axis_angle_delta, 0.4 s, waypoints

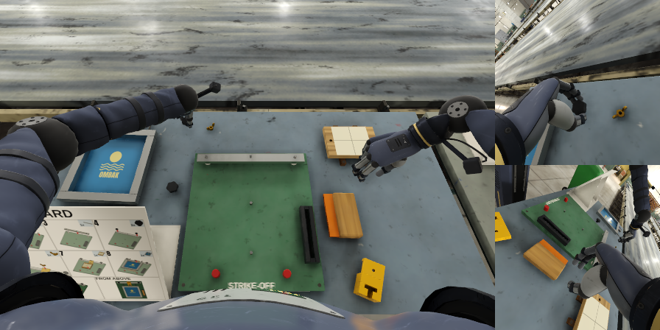R 425 -308 143, 0 1 -100, -18 98 1, 35, tips 15 22 124, 24 72 125, 6 72 125, -10 40 66, -21 39 59. L 663 229 52, 0 0 -100, -81 -59 0, 26, tips 15 -27 124, 24 -68 125, 6 -69 125, -10 -43 56, -22 -41 51. Base. Head 2 60. Camera 117 2 704, 50 2 -87, 3 -100 0

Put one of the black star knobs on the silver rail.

right position: 0.0 0.0 0.0; rotation: -0.73 0.59 -0.34 0.3; thumb: 0.0 0.0 0.0; index: 0.0 0.0 0.0; middle: 0.0 0.0 0.0; ring: 0.0 0.0 0.0; little: 0.1 0.0 0.0
left position: -4.9 -13.3 1.7; rotation: 0.00 0.00 -1.00 23.6; gripper: 1.1; thumb: 0.2 -2.2 -0.7; index: -0.2 1.0 -0.3; middle: -0.1 1.1 -0.4; ring: 0.0 0.1 0.0; little: 0.1 0.0 0.1
base: 0.0 0.0 0.0
head: -0.2 -0.1
